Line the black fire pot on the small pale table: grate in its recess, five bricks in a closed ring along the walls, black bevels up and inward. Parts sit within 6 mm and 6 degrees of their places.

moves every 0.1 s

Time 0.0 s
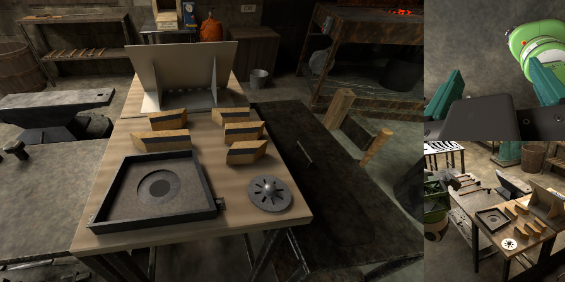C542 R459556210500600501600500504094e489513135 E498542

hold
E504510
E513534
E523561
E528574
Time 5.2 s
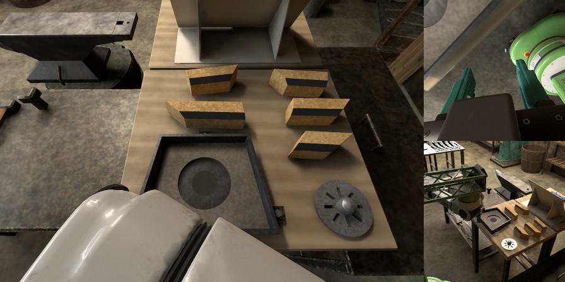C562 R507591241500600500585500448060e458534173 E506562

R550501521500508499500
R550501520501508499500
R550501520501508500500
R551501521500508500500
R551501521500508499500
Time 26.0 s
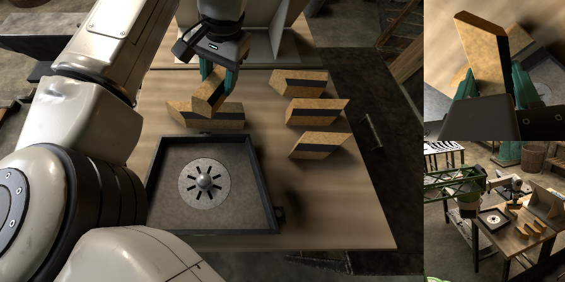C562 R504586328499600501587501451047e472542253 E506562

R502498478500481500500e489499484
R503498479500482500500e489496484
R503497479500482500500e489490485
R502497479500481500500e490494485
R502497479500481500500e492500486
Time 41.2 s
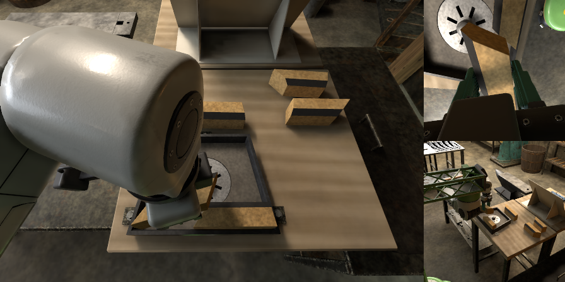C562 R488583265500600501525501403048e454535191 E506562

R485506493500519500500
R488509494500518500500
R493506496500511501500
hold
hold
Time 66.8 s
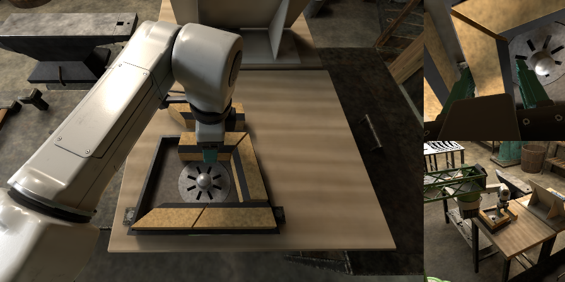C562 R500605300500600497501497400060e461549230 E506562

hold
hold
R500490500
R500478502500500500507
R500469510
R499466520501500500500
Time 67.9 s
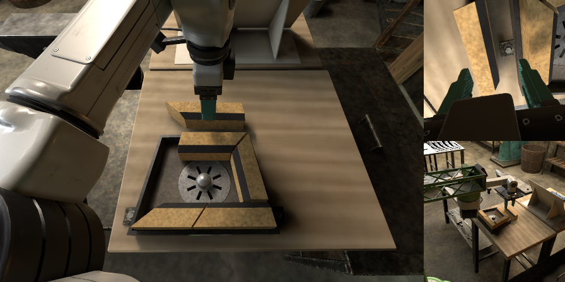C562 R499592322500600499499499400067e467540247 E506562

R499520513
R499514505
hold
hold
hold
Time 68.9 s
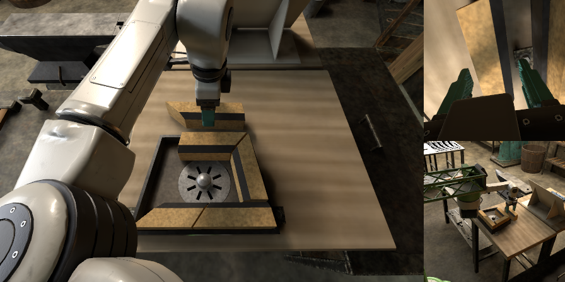C562 R499606325500600500498500400067e470547248 E506562

R499513500
R500507500
hold
hold
R500499500500501500460
R500499500500501500460
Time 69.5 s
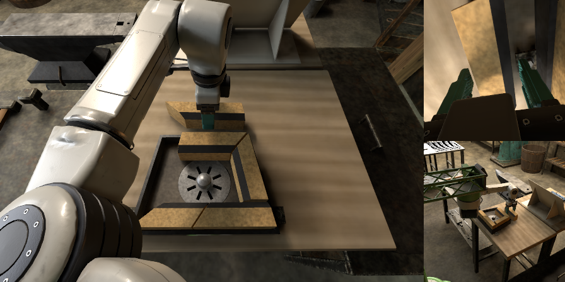C562 R499609325500600500498500400067e470549248 E506562

R500499500500500500460
hold
R500499499500500500460
R500500499500500500460
R500500499500500500490
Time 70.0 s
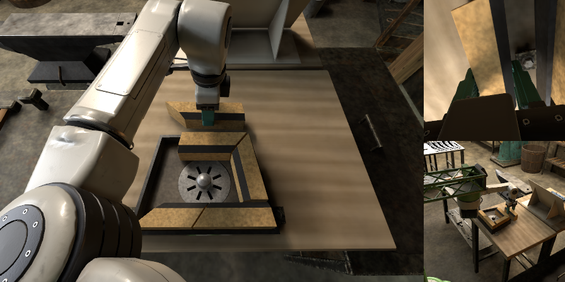C562 R499609325500600500498500400048e470549248 E506562

R500500499500500500490
R500500499500500500490
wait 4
R500488499e497490500
R500475499
R500459500
R500451500
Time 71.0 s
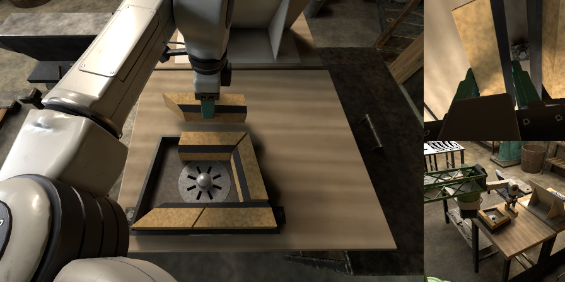C562 R499600325500600500498500400047e469544248 E506562

R498455497500498500500
R496465492500495500500
R493475488500490500500
R492482486501485500500
R490487484501482500500
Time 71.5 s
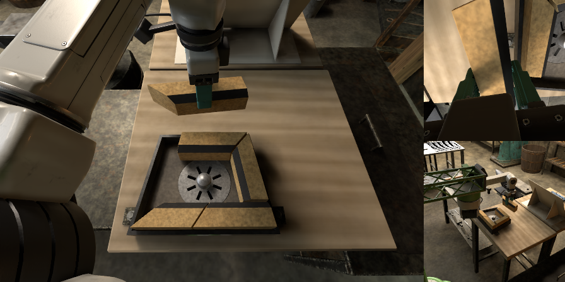C562 R495584320500600501516501401047e466537245 E506562

R489491482500481500500
R488494481499481500500
R488496480500482500500
R488496480500482500500e491500479
R488497480500482500500e491496479
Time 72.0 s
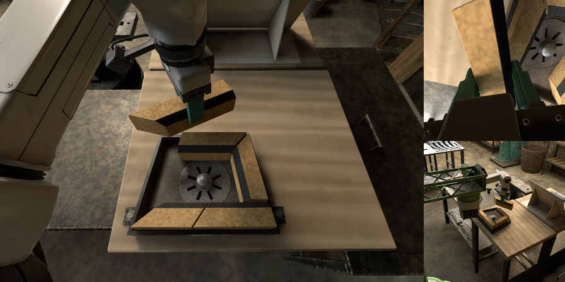C562 R489583310500600500549500413047e461539235 E506562

R489497481500482500500e492497480
R489497480500481500500e492495479
R489496480500481500500e492494477
R488497480500482500500e493491479
R488497481500482500500e494494479
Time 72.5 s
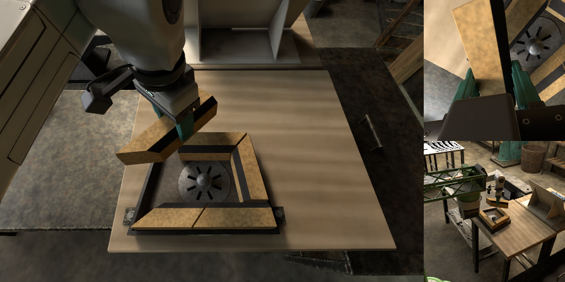C562 R483583299500600500576500435047e457537223 E506562

R488497481500482500500e495498479
R489497480500482499500e496501479
R488498480499482499500e496501478
R488498480499481500500
R489500481500481501500
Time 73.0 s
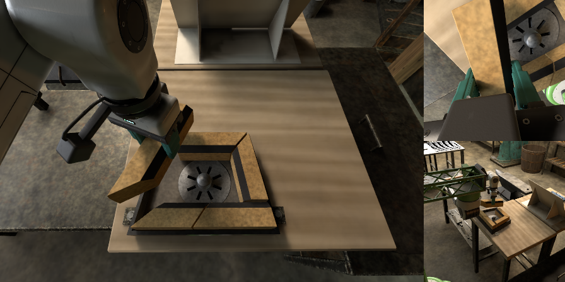C562 R476584289501600500594499465047e455537212 E506562

R490505483500482500500
R492508487500484500500
R496505492500490500500
R499500497
hold
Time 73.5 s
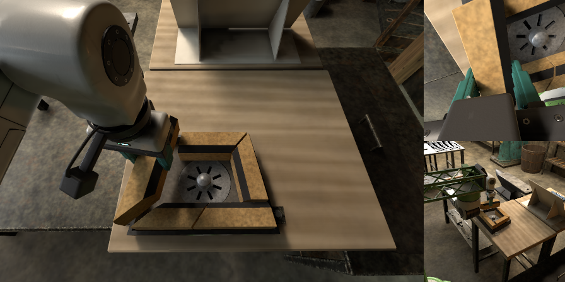C562 R474587284501600500599499484047e455541205 E506562

hold
R500499500499500499500
R499502500499499498500
R499507500
R500510500
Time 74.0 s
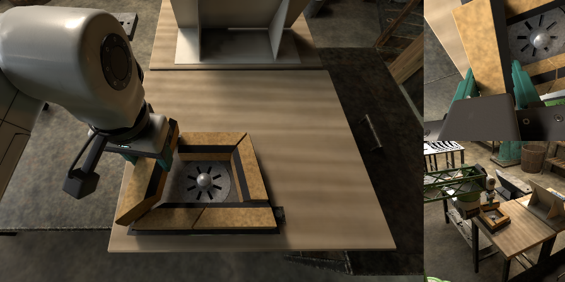C562 R473590284503600499599497484047e455543205 E506562

R500511500e501506499
R500512500e501505499
R500512499e501506498
R501512499e501506498
R501511499e501506498
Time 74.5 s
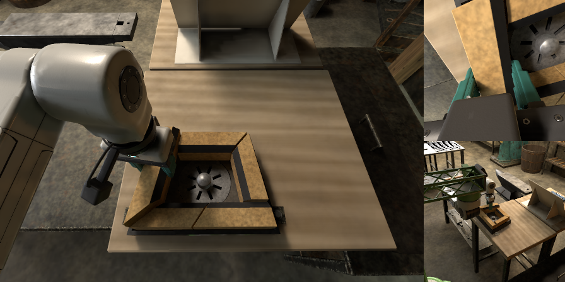C562 R474598284503600499599497484047e456547204 E506562

R501510500e501506498
R500509499500500500500e501504498
R500507500
R500504500
R500502500
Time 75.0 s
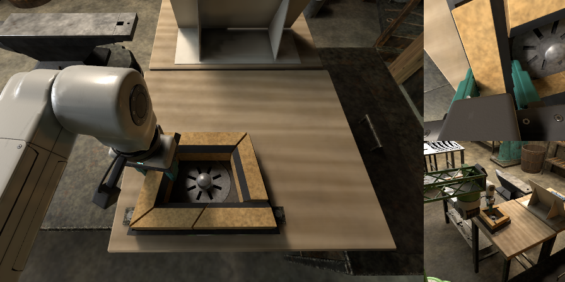C562 R474604284503600500599497484047e457550203 E506562

hold
hold
R500501499500500501513
hold
hold
R500501500500500500500
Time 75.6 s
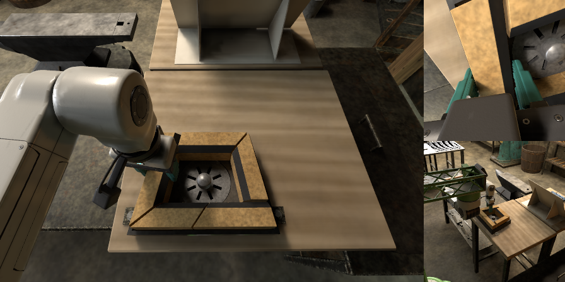C562 R474604284503600500599497484055e457550203 E506562

R500500500
hold
hold
hold
R500490500
R500478500
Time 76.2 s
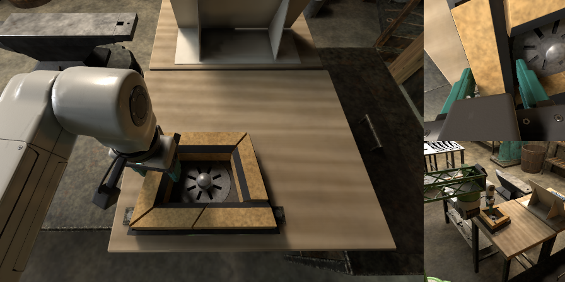C562 R474603284503600500599497484060e456550203 E506562

R500466501
R500463501
R499474501e498491503
Re502508503
Re504518503
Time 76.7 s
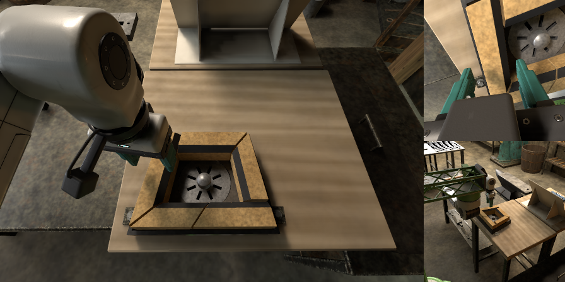C562 R473589284503600500599497484060e456545205 E506562

R498490502500500500534e500500503
R493472506e494467505
R489461511e493448509
R487463514e496455511
R487470515e500477514
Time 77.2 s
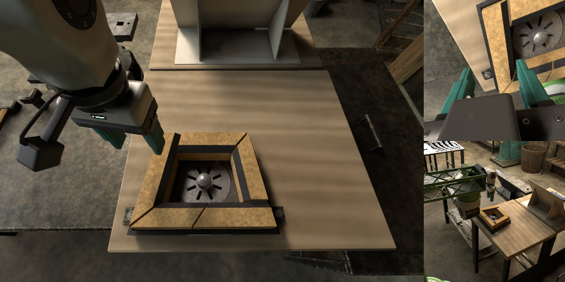C562 R470578288503600500599497484061e454531209 E506562

R488476513e501494514
R491485509e502501511
R496495503
hold
hold
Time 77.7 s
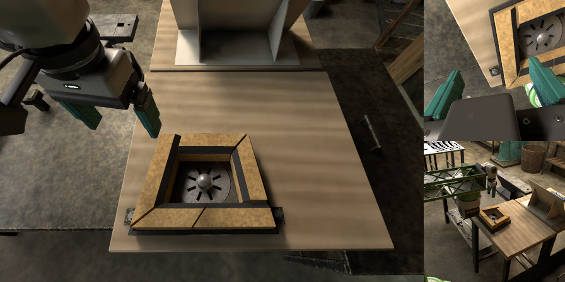C562 R465570292503600500599497484094e454532213 E506562

hold
R500499500
hold
hold
hold
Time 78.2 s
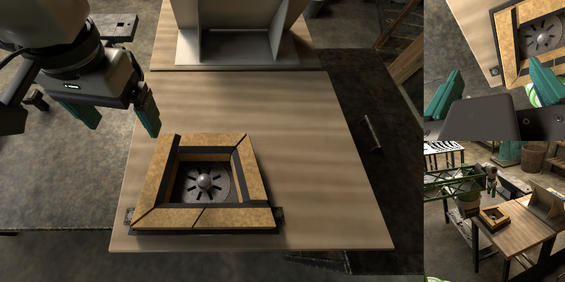C562 R465570292503600500599497484094e454531213 E506562

hold
hold
hold
hold
hold
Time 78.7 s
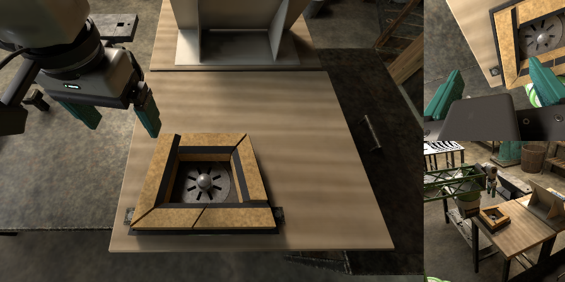C562 R465570292503600500599497484094e454531213 E506562

done
